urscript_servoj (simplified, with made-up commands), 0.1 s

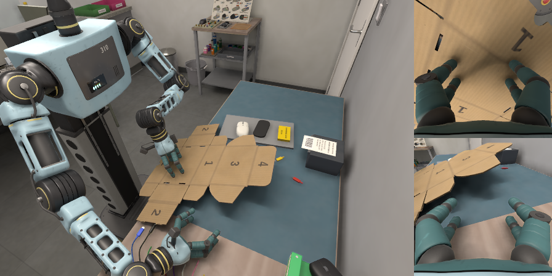R joints 27 24 -1 46 99 -82 -12, 563 -240 838, 35 90 -26, 93 -36 0, 83, tips 19 -50 131, 19 50 131, -19 50 131, -19 -50 131. L joints 34 11 -75 108 18 -99 24, 362 -38 817, 32 -2 -95, -55 81 -20, 84, tips 19 50 131, 19 -50 131, -19 -50 131, -19 50 131. Torso joints 712. Base. Camera 725 -505 1467, -32 67 -67, 92 38 -6
right: servoj([0.4784, 0.4223, -0.0222, 0.8110, 1.7257, -1.4254, -0.2027])
right: rq_move(66)
right: set_thumb([0.019, -0.050, 0.131])
right: set_index([0.019, 0.050, 0.131])
right: set_middle([-0.019, 0.050, 0.131])
right: set_ring([-0.019, -0.050, 0.131])
left: servoj([0.5976, 0.1997, -1.3110, 1.8773, 0.3209, -1.7243, 0.4174])
left: rq_move(63)
left: set_thumb([0.019, 0.050, 0.131])
left: set_index([0.019, -0.050, 0.131])
left: set_middle([-0.019, -0.050, 0.131])
left: set_ring([-0.019, 0.050, 0.131])
set_torso([0.712])
set_base([0.000, 0.000, 0.0000])

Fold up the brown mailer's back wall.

right: servoj([0.4796, 0.3839, -0.0511, 0.8383, 1.7068, -1.4089, -0.1868])
right: rq_move(64)
left: servoj([0.5882, 0.2489, -1.4229, 1.9462, 0.1366, -1.6658, 0.5024])
left: rq_move(64)
left: set_thumb([0.018, 0.050, 0.131])
set_base([0.000, 0.000, 0.0001])
